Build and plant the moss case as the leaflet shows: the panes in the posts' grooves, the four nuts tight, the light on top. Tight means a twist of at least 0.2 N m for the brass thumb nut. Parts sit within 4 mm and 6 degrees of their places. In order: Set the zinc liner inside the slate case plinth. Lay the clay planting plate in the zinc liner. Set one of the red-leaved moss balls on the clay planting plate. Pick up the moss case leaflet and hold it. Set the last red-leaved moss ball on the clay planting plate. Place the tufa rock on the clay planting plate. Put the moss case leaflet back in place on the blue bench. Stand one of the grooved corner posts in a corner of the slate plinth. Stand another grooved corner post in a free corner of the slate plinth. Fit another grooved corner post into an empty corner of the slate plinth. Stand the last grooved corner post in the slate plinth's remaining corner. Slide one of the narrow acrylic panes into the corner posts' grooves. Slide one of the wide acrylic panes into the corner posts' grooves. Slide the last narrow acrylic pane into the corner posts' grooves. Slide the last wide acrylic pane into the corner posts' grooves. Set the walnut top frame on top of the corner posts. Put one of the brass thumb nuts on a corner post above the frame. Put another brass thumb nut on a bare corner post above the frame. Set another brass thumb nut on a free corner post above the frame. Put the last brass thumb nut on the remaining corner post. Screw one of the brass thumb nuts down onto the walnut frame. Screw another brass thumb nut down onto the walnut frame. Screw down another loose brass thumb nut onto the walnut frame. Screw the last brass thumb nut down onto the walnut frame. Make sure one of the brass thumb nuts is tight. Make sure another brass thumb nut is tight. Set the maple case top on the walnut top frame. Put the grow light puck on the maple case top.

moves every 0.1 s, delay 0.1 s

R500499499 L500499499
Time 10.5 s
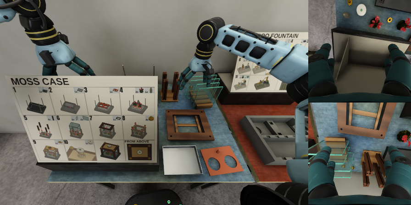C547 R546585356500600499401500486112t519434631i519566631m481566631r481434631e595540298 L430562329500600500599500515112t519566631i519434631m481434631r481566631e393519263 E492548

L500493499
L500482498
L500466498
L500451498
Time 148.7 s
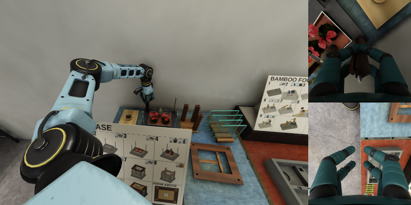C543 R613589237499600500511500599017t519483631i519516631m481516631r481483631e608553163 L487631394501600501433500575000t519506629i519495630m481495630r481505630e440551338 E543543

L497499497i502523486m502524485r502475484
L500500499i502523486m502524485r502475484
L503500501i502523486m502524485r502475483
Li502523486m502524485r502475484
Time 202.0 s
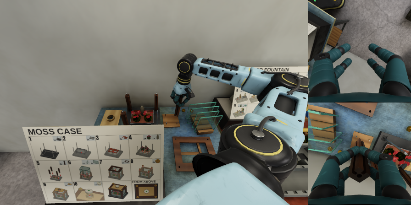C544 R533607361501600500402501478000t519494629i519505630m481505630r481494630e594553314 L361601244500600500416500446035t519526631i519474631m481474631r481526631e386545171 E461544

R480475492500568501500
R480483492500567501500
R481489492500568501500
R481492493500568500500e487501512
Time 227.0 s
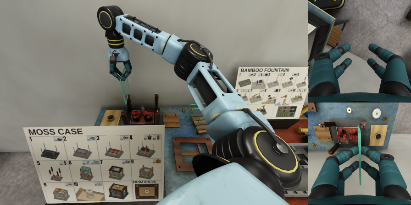C544 R460573367498600499400497498000t519493629i519507630m481507630r481494630e530540335 L362601244500600500416500446035t519526631i519474631m481474631r481526631e387545171 E461544

R493521502
hold
hold
R502501500
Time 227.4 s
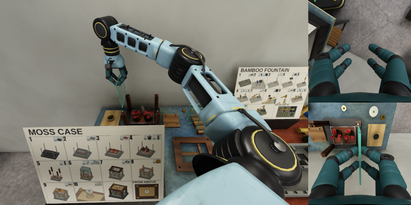C544 R456579367497600500400497498000t519493629i519507630m481507630r481494630e525543334 L362601244500600500416500446035t519526631i519474631m481474631r481526631e387545171 E461544

hold
hold
hold
hold
R503499499t500520488i500466474m500466475
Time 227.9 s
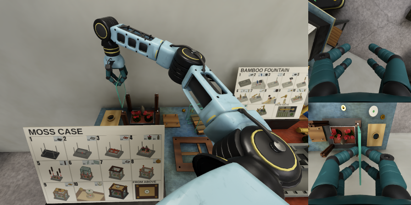C544 R456579367497600500400497498000t519493629i519507630m481507630r481494630e525543334 L362601244500600500416500446035t519526631i519474631m481474631r481526631e387545171 E461544

R504499499
hold
hold
R502500500
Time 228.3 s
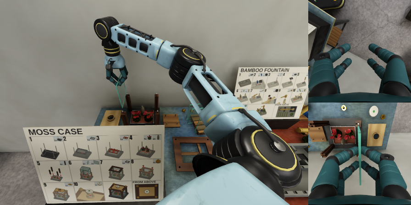C544 R457579367497600500400497498000t519493629i519507630m481507630r481494630e526543335 L362601244500600500416500446035t519526631i519474631m481474631r481526631e387545171 E461544

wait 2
R501500499
R501503500501501500500
R501505499502502501500
R502506499503502501500
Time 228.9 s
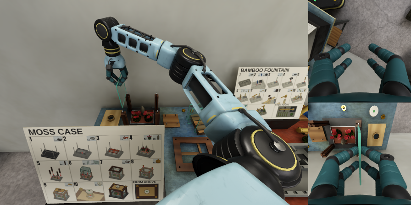C544 R456580367497600500400497499000t519493629i519507630m481507630r481494630e526543335 L362601244500600500416500446035t519526631i519474631m481474631r481526631e387545171 E461544

R502506498
R502506497502500500500
R501507497502500500500
R501507498
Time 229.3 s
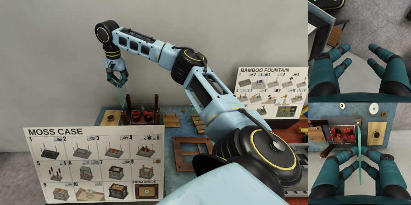C544 R456582367496600503400496500000t519493629i519507630m481507630r481494630e527544335 L362601244500600500416500446035t519526631i519474631m481474631r481526631e387545171 E461544

R501507498
R502507499501500500500
R502507499
R502507499
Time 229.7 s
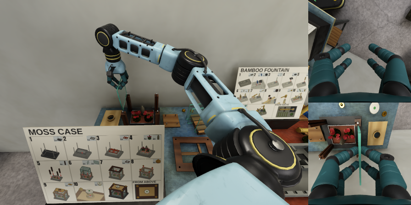C544 R456584367496600504400496500000t519493629i519507630m481507630r481494630e528546336 L362601244500600500416500446035t519526631i519474631m481474631r481526631e387545171 E461544

R502507499
R501506499
R501506498
R501505498
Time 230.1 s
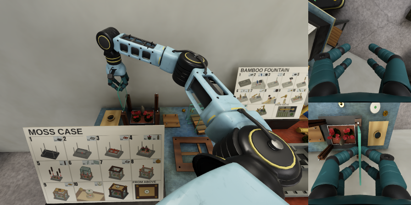C544 R456587367496600505400496500000t519493629i519507630m481507630r481494630e529547336 L362601244500600500416500446035t519526631i519474631m481474631r481526631e387545171 E461544

R502504498
R502503499
R502502499499500500500
R502502500
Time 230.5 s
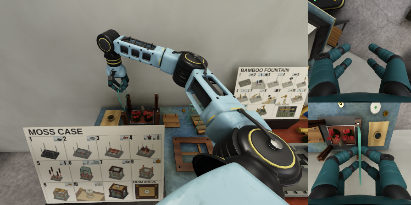C544 R456589366496600505400496500000t519493629i519507630m481507630r481494630e529548336 L362601244500600500416500446035t519526631i519474631m481474631r481526631e387545171 E461544

R501502502498500500500
R501503503497500500500
R501504504497500500500
R502504503
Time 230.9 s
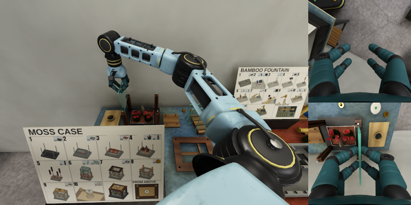C544 R456590367497600503400497500000t519493629i519507630m481507630r481494630e528548336 L362601244500600500416500446035t519526631i519474631m481474631r481526631e387545171 E461544

hold
R502501501
hold
hold
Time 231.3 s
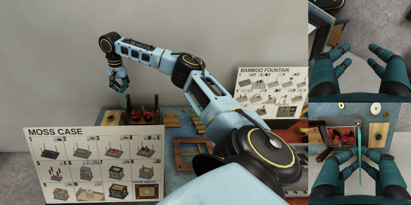C544 R457591368497600501400497500000t519493629i519507630m481507630r481494630e528549336 L362601244500600500416500446035t519526631i519474631m481474631r481526631e387545171 E461544

R501511499t499519489i501466474m501466474r501534475
R501523499499500500500e501508500
R502537500e501514501
R502545500e502518501
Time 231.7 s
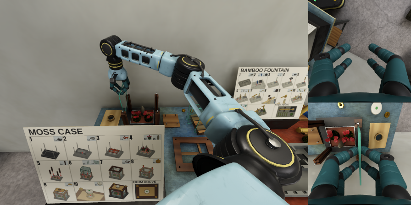C544 R456595368497600500400497500000t518493629i519507630m481507630r481494630e528550336 L362601244500600500416500446035t519526631i519474631m481474631r481526631e387545171 E461544

R502550500e502521500
R501551499e501521499
R501547499
R501541499
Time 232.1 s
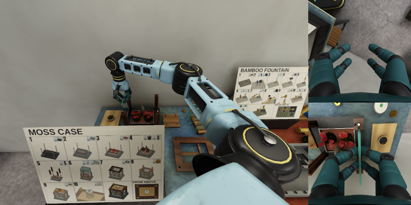C544 R456612368497600500400497500000t518493629i519507630m481507630r481494630e529556336 L362601244500600500416500446035t519526631i519474631m481474631r481526631e387545171 E461544

R501530499
R502520499
R502513500
R502509500
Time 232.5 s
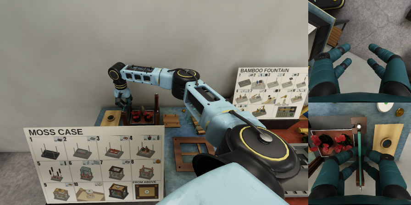C544 R457622368497600500400497500000t518493629i519507630m481507630r481494630e528561336 L362602244500600500416500446035t519526631i519474631m481474631r481526631e387545171 E461544

R501506499
hold
hold
hold
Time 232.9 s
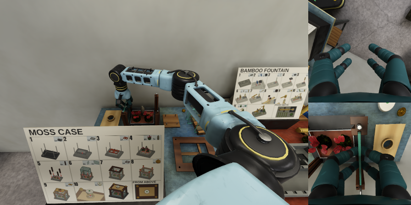C544 R456624368497600500400497500000t518493629i519507630m481507630r481494630e528562336 L362602244500600500416500446035t519526631i519474631m481474631r481526631e387545171 E461544

Rt500510495i500481489m500481489r500519489
Rt501500500i500499500m500501500r500501500
Rt500498500i500502500m500502500r500498500
R502500500t500496500i500504500m500504500r500496500
hold
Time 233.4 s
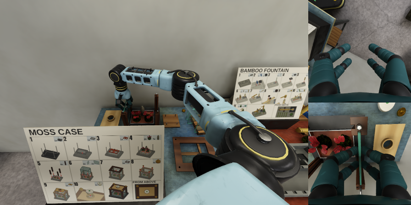C544 R456624368497600500400497500002t518491630i519509631m481510631r481492631e528562336 L362602244500600500416500446035t519526631i519474631m481474631r481526631e387545171 E461544

hold
Rt500498500i500503500m500502500r500496500
Rt500498501i500503500m500503500
R501494499t500498501r500497500
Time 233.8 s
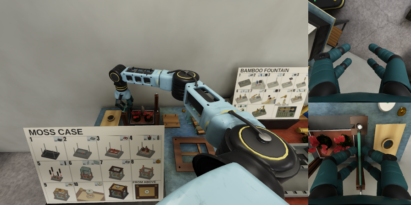C544 R457624368497600500400497500008t518488630i519512630m481512630r481488631e528562336 L362602244500600500416500446035t519526631i519474631m481474631r481526631e387545171 E461544

R501485499t500498501i500502500
R501481499i500502501m500501501
hold
Rr500499500
